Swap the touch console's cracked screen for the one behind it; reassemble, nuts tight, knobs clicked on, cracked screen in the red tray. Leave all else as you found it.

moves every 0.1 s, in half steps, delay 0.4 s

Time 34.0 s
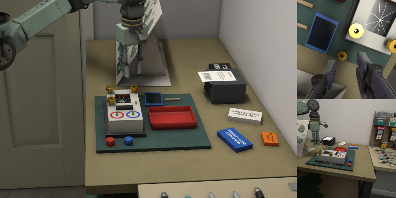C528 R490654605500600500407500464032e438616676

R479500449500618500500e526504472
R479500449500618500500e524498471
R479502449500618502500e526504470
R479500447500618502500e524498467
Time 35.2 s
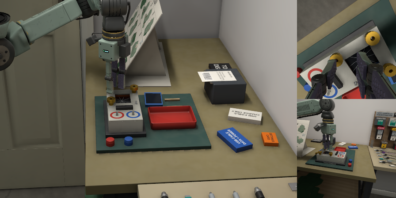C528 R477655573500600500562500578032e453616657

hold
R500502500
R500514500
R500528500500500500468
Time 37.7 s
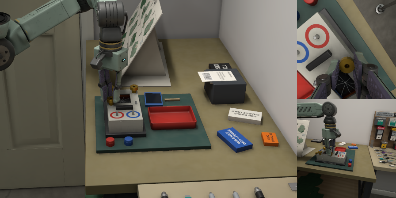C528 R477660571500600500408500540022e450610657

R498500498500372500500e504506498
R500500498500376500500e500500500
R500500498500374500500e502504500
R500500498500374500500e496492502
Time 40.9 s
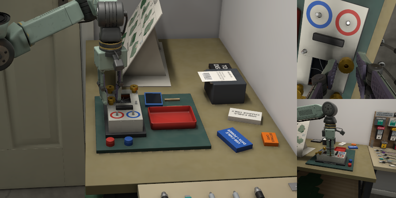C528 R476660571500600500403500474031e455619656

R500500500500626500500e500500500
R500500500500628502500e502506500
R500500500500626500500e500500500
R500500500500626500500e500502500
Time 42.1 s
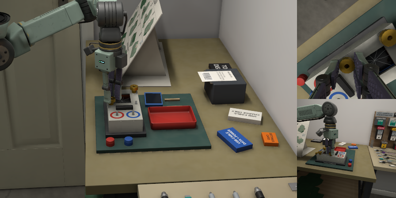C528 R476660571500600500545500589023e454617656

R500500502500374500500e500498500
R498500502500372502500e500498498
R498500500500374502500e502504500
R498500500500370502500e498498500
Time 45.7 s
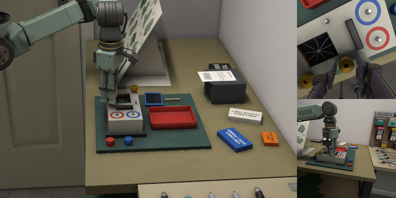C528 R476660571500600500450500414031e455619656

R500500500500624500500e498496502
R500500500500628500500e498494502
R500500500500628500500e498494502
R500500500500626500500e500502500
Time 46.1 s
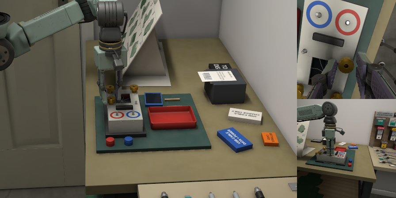C528 R476660571500600500403500475031e455618656

R500500500500626500500e500502500
R500498500500624500500e500500500
R500500500500626500500e500500500
R500500500500626500500e500500500
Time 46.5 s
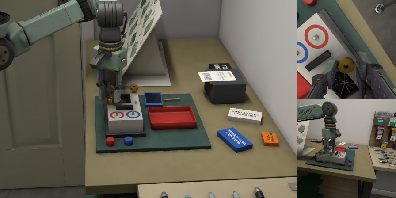C528 R476660571500600500419500559031e454618656

R500500500500618500469e500498500
R500500500500576500500
R500502500500522500500
R500500500500456500500
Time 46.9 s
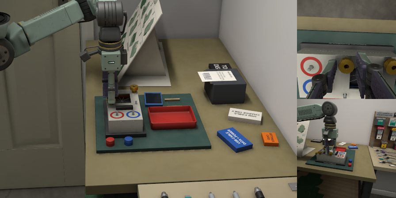C528 R476660571500600500496500600031e454618656

R500500500500404500500
R500500500500380500500e476448502
R500500500500374502500e484466501
R500500502500374502500e490482499
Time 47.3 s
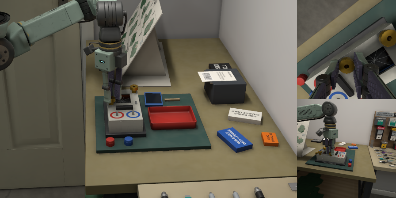C528 R476660571500600500548500588023e454618656

R500500502500372500500e500502500
R500500502502372500500e498496502
R500500502502372500500e502502500
R498500502500374500500e496492500
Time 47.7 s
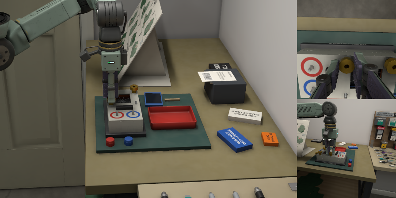C528 R476660571500600500464500593022e451610657

R498500502500372500500e500500500
R498500502500374500500e500500500
R498500502500374502500e500500500
R498500500500372502500e502504498
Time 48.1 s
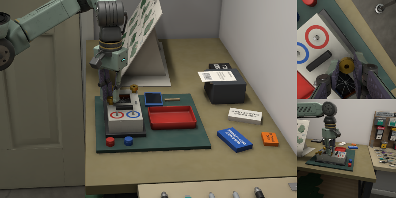C528 R477660571500600500409500541022e451610657

R498500500500372502500e500500500
R498500500500374502500e502504500
R498500500500372502500e500500500
R498500500500376500500e502504500
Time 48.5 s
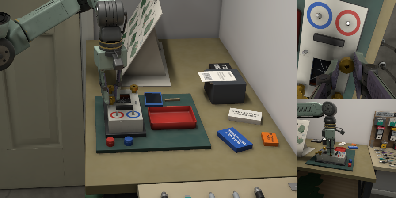C528 R477660571500600500411500455022e450609657

R498500500500374500500e502504500
R498500500500374500500e500500500
R498500500500374502500e502504500
R498500500500374500500e496492500
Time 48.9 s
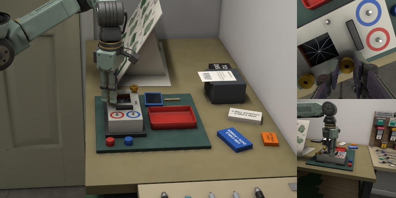C528 R477660571500600500480500402022e450609657

R498500500500382500500e494488500
R498500500500422500500
R500500500500468500500
hold
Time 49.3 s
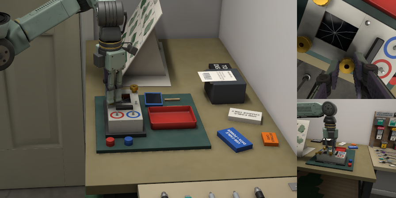C528 R476660571500600500564500423022e450610657

hold
R500500500500502500510
R500500500500510500509
R500500500500552500500e514528501
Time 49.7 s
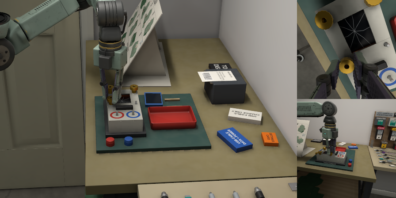C528 R476660571500600500595500469022e449608657

R500500498500596500500
R500500498500620500500
R500500500500626500500
R500500500500628500500e512528499
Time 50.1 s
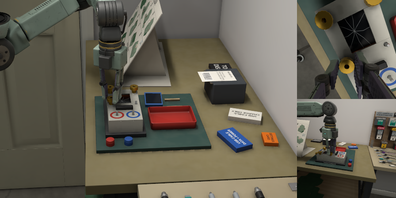C528 R476660571500600500593500464031e450610657

R500502500500626500500e506516498
R500500500500630500500e498496500
R500500500500628500500
R500498500500626500500e498494500
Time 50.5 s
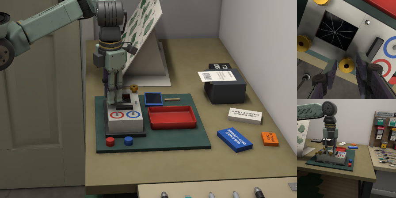C528 R476660571500600500545500411031e454617657

R500502500500628500500
R500500502500624500500e496492502
R500500500500626500500
R500500500500628500500e496490502
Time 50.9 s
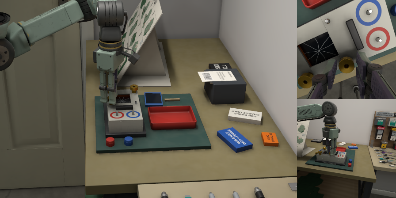C528 R476660571500600500460500408031e454618656

R500500500500626500500
R500500500500628500500e496490502
R500500500500626500500
R500500500500626500500e498494502
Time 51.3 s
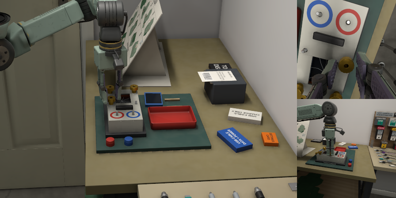C528 R476660571500600500403500474031e454619656

R500500500500626500500e498496500
R500500500500626500500e496490502
R500500500500628500500e500502500
R502500500500628500500e500498500
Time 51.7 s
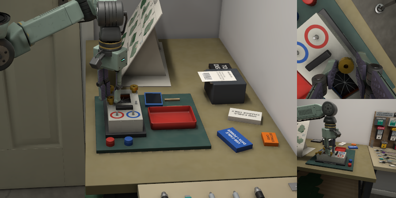C528 R476660571500600500420500560031e455619656

R500500500500620500469
R500500500500574500500
R500502500500522500500
R500500500500454500500
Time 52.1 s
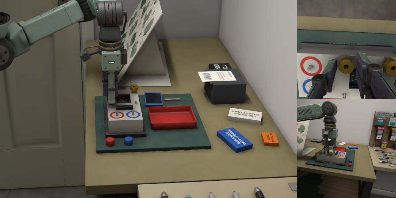C528 R476660571500600500495500600031e454618656

R500500500500404500500
R500500500500378502500e478450505
R500498500500372502500
R500498500500374500500e484468501
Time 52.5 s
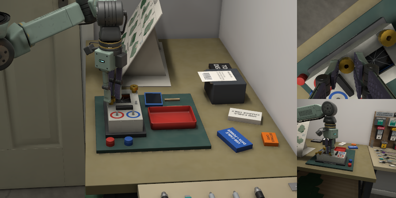C528 R476660571500600500548500588023e455620656

R500498502502374500500e492482499
R500498502502372500500e500500500
R500498502502372500500e500498500
R500498500500372500500e500500498
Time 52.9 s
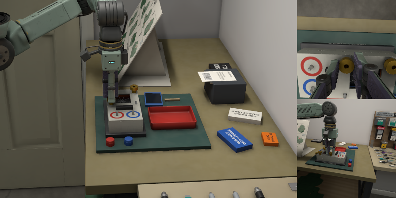C528 R476660571500600500474500597023e451611657

R500498502500370500500e500500500
R500496502502374500500e500498500
R500496502502376500500e502502498
R500496502500374500500e498496500
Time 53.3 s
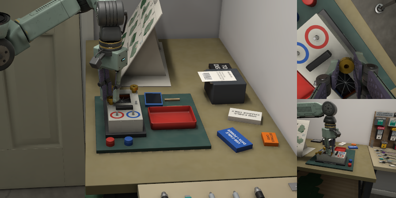C528 R476660571500600500409500542022e451610657

R500496502500372500500e500502500
R498496502500374500500e500500500
R498496502500374500500e500500500
R498496502500372500500e502500498
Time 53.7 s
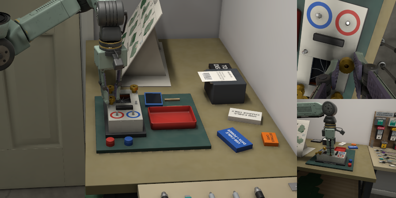C528 R476660571500600500411500455022e451610657

R498494502500374502500e498494498
R498494500500374502500e500500500
R498494500500372500500e500498498
R500498500502374500500e502502498
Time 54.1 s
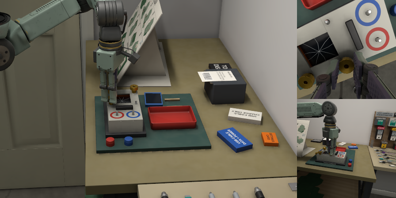C528 R477660571500600500480500402022e451610657

R500500500502382500500
R500500500500424500500
hold
hold
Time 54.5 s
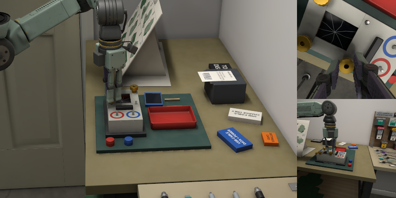C528 R476659571500600499564499423022e450610657

R500500500500500502500
hold
R500500500500500500500
R500498500
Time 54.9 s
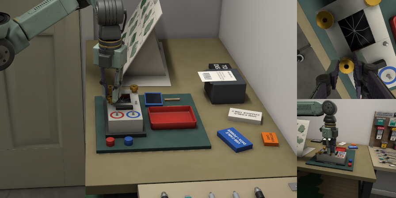C528 R476659571501600500595500469022e449607657

R500484500e500500500
R498468506500504500500e498496502
R490460529500524500500e487502521
R482464559500548500500e475514546
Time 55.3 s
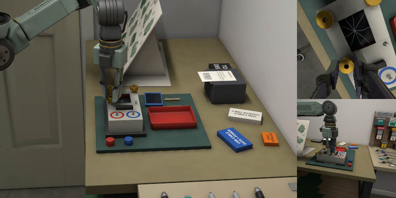C528 R476659571500600500595500469022e449607657

R472478586500562500500e465534572
R467490604500568500500e457548583
R465500610502568500500e438538588
R465510608502568502500e425524581
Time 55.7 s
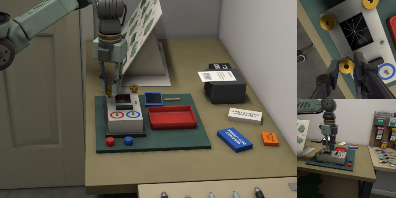C528 R476653573500600500593500463022e448606658

R472538586502572502500e427518567
R480572561502576502500e438518554
R490594531502568500500e468532534
R495592512500550500500
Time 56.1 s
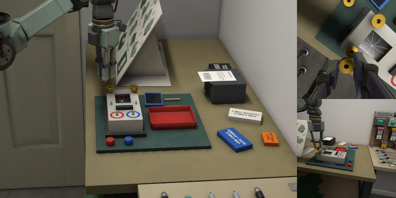C528 R469651595501600499563499422022e434615679

R500568500500528500500
R500540498
R500520498
R500508500500500500510
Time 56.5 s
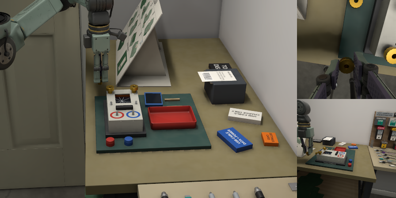C528 R465666606500600500519500402022e427622687

R500504502
hold
R500500500
hold
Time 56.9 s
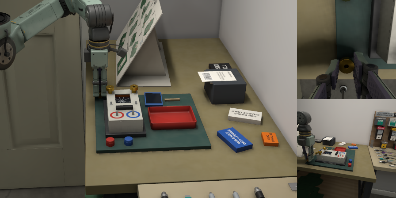C528 R465673606500600500511500401022e427625687

hold
hold
hold
hold
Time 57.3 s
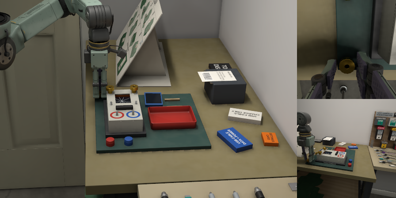C528 R465674606500600500511500401033e427625687

R500472500500508500500
R500444500500522500500e496472496
R500436500500560500500e494464494
R500446500500596500500e494468494
R504454498500616500500e501478492
R508458497500620500500e503478490
R514466493500622502500e511484487
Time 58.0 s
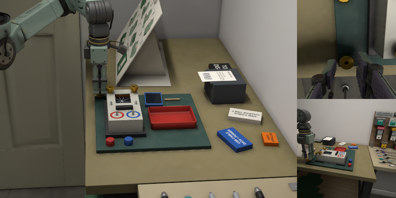C528 R465668606500600500504500400033e427623687

R521474489500620500500e519492483
R527482484500622500500e525492480
R533488480500622500500e531500478
R539496479500620500500e532496474
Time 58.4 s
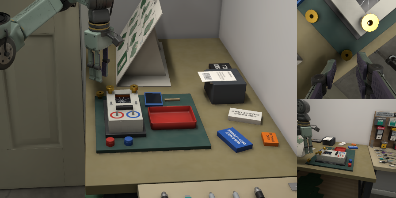C528 R466657606500600500428500431033e427616684

R543500479500620500500e534500472
R545500479500620500500e532496470
R546500477500622500500e534504470
R546500477498622498500e530500470
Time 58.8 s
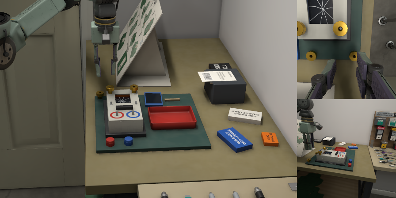C528 R471654603500600500400500499033e432616681

R546500475498624498500e532504470
R542502477500620498500e526498472
R539506479500618500500e530510472
R535510482500618500500e522502475
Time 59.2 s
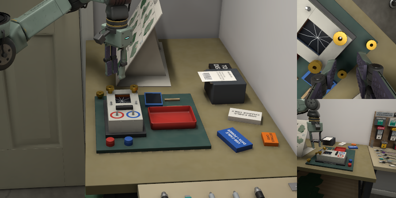C528 R480654598499600500433499574033e439616675

R527514486500608500500e517506483
R514510493500570498500e509506493
R504504498498526498500
hold
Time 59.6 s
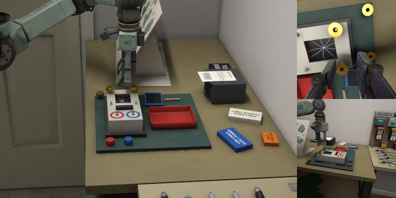C528 R489654594500600500513500599033e445616669

R500500500500500500500
hold
R500502500
R500514500
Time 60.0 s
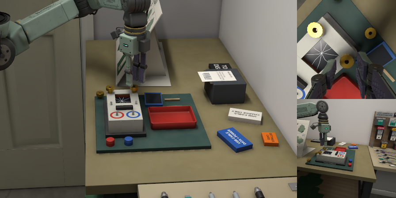C528 R493656592500600500560500580033e447618666

R502526500500500500468
R502524502
R500512502
hold
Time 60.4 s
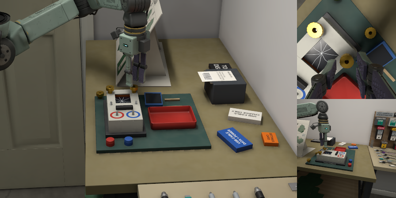C528 R493656592500600500560500580033e447618667

hold
hold
hold
R500500500500450500500
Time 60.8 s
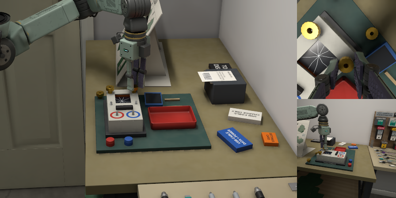C528 R493660592500600500560500580023e448620667

R500500500500400500500
R500500500500376500500
R500500500500376500500
R500500500500376500500
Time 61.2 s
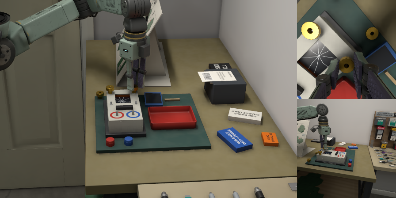C528 R493660592500600500560500580023e448620667

R500500500500372500500e490476497
R500500500500372500500e494488498
R500500500500374500500e502504500
R500500500500374500500e500498498
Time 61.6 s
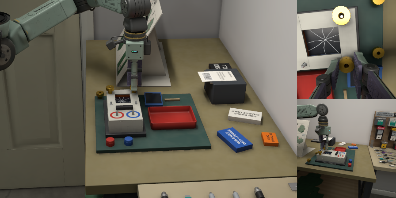C528 R493660592500600500477500597023e444611667

R500500498500372500500e504504498
R500500498500372500500e500498498
R500500498500372500500e502502498
R502500498500374500500e498494498
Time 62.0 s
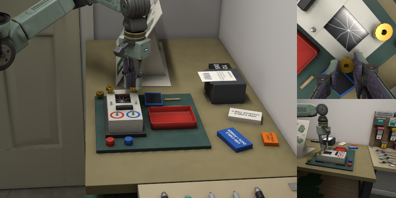C528 R493660592500600500415500552023e443610667

R502500498500374500500e502502500
R502500498500374500500e498496500
R502500500500372500500e502504500
R502500500500374500500e498496500
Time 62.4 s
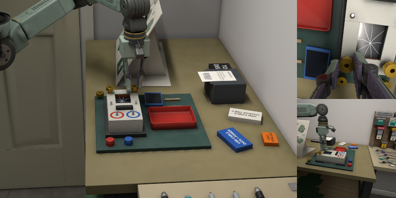C528 R493660592500600500406500466023e443610667

R502500500500374500500e500502502
R502500500500372500500e502504500
R502500500500372500500e502504500
R502500500502372500500e500500500
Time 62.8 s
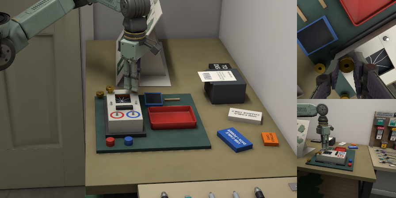C528 R493660592500600500467500406023e443610667

R502500500502374500500e500498498
R502500500502374500500
R502500500502382500500e498494498
R502500502502424500500e506510500
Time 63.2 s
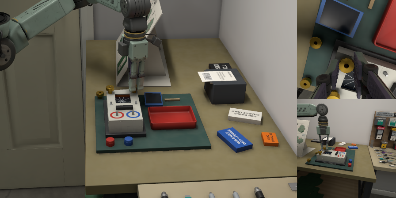C528 R493660592500600499553500415023e443610667

R502500502500470500500
hold
hold
R500500502500502500510
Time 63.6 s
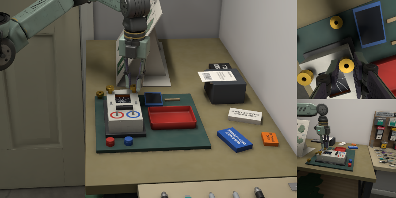C528 R493660592500600500599500487023e443609667

R500500502500510500508
R500500502500552500500
R500500500500596500500
R502500498500622500500
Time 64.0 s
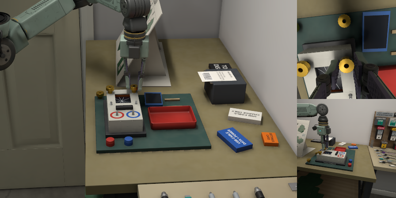C528 R493660592500600500600500500023e444610667

R500500498500626500500e518544501
R500500500500626500500e512530501
R500500500500628500500e504510500
R500500500500626500500
